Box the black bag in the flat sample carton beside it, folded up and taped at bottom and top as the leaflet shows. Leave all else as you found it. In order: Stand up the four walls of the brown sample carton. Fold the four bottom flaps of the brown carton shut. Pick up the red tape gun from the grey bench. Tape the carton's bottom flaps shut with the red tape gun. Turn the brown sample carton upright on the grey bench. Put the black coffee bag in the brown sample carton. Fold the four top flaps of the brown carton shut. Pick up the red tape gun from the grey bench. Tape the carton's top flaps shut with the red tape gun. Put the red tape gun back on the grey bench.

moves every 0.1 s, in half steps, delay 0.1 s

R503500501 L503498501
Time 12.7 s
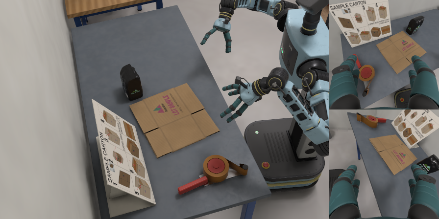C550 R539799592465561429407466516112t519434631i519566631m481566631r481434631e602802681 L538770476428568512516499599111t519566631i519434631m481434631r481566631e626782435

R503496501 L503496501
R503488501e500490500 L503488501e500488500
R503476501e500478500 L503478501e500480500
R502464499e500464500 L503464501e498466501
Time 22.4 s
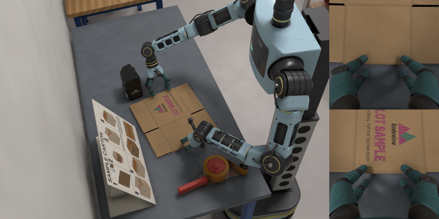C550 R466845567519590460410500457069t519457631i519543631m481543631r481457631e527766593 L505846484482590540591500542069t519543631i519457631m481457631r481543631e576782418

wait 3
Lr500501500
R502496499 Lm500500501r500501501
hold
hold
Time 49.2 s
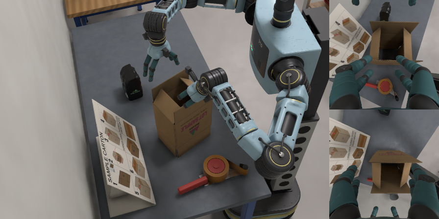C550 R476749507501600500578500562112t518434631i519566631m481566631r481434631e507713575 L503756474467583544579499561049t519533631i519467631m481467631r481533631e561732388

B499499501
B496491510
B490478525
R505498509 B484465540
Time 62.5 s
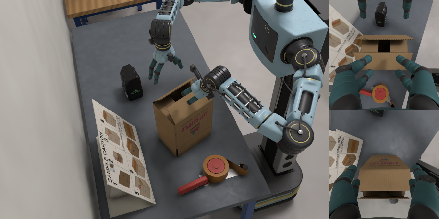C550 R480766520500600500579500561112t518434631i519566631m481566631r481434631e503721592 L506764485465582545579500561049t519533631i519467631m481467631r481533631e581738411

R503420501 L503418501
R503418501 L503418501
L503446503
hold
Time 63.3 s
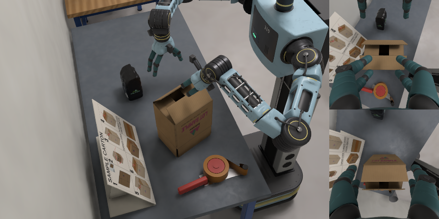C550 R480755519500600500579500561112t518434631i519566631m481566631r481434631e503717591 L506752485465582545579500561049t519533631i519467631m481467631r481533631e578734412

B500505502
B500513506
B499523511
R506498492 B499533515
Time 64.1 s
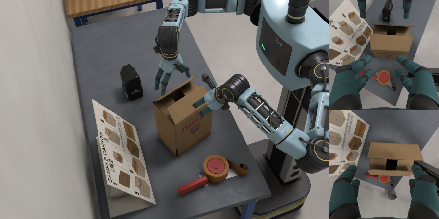C550 R488754491500600500575500566112t518434631i519566631m481566631r481434631e506716567 L517752458462582543575500566049t519533631i519467631m481467631r481533631e592734393

B497562528
B497564529
B497564529
B497562528
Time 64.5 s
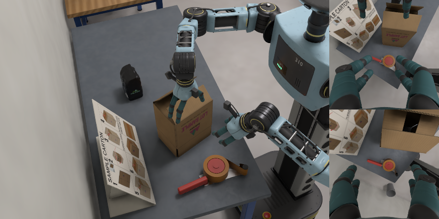C550 R501754457500600500569500572112t518434631i519566631m481566631r481434631e512716535 L533752426459582539569500572049t519533631i519467631m481467631r481533631e612734368

B497559527
B498554525
B498548522
B498540519
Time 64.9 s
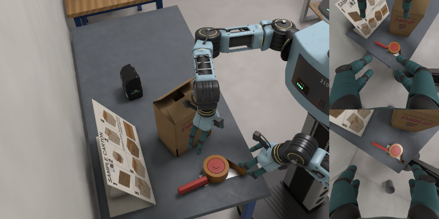C550 R516754425500600500563500577112t518434631i519566631m481566631r481434631e521716504 L550752398456582536564500577049t519533631i519467631m481467631r481533631e633734345

B499532515
B499523510
B500514506
hold
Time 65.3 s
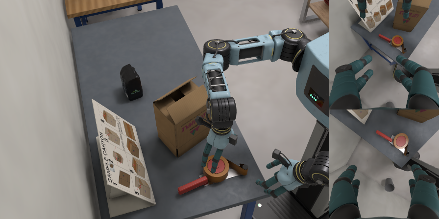C550 R524754410500600500560500580112t518434631i519566631m481566631r481434631e527717487 L559752384454582535560500580049t519533631i519467631m481467631r481533631e646734333

hold
hold
hold
hold
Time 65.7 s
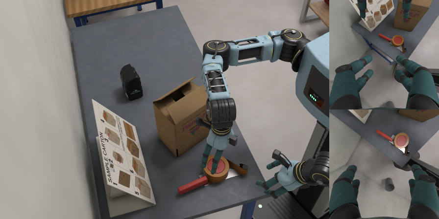C550 R524755411501600500560500580112t518434631i519566631m481566631r481434631e527717485 L559752384454582534560500580049t519533631i519467631m481467631r481533631e648734332

R496502508500526500500t500503500i500496500m500496500r500504500
R486508520500552500500t500512500i500488500m500488500r500512500
R477516531500574500500t500512500r500512500
R477520536500582500500t500511500i500489500m500489500r500511500
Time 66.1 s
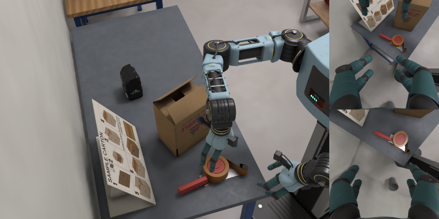C550 R523755411500600500571500570101t518442631i519559632m481559632r481441631e527717486 L559752383454582534560500580049t519533631i519467631m481467631r481533631e648734332

R477528536500586500500t500511500i500489500m500489500r500511500
R478536533500586500500t500511500i500489500m500489500r500511500
R478550533500588500500t500511500i500489500m500489500r500511500e495520534
R475564532500586500500t500511500i500490500m500489500r500511500e495522534
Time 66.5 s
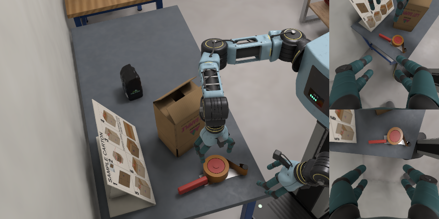C550 R518761417500600500597500525071t518457631i519545632m481545632r481456631e526720492 L559752384454582534560500580049t519533631i519467631m481467631r481533631e648734332

R476580534500588500500t500511500i500489500m500489500r500511500
R476594534500586500500t500505500i500489500m500489500r500511500
R476610534500586500500t500505500i500496500m500496500r500505500
R476626534500586500500i500495500m500495500r500504500
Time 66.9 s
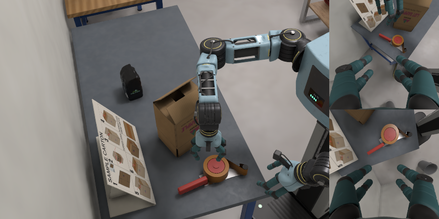C550 R515772421500600500599500485052t518466631i519534632m481534632r481466631e526724496 L559752384454582534560500580049t519533631i519467631m481467631r481533631e648734332

R476640534500586500500t500507499i500492499m500492499r500508499
R478652533500586500500t500501499i500499499m500499499r500501499
R478660533501584502500i500499500m500499500r500500499e510562511
R478664533501582502500t500498500i500501500r500498500e513562506
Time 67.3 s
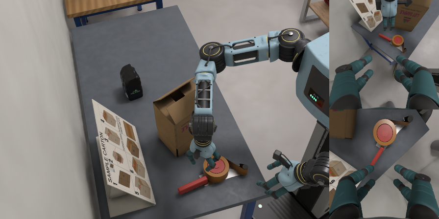C550 R511794426501600500581500442043t518471631i519530631m481530631r481471631e526733501 L559752384454582534560500580049t519533631i519467631m481467631r481533631e648734332

R479666531501580502500e516564498
R481660530499574503500e519564493
R487618522499554503500
R495568515
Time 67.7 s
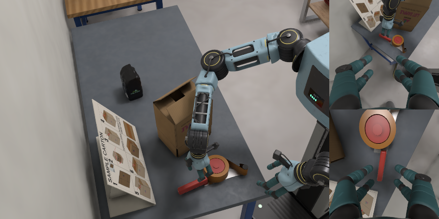C550 R507820430501600501550500414045t518469631i519530631m481530631r481469631e529743501 L559752384454582534560500580049t519533631i519467631m481467631r481533631e648734332

hold
R501508502498504501500
hold
hold
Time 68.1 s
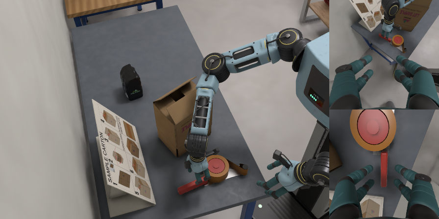C550 R507825432500600500542500409045t518469631i519530631m481530631r481469631e530746501 L559752384454582534560500580049t519533631i519467631m481467631r481533631e648734332

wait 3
R503498501
hold
hold
R506536500500502500500
R510572499500504500500t500503500i500497500m500497500r500503500
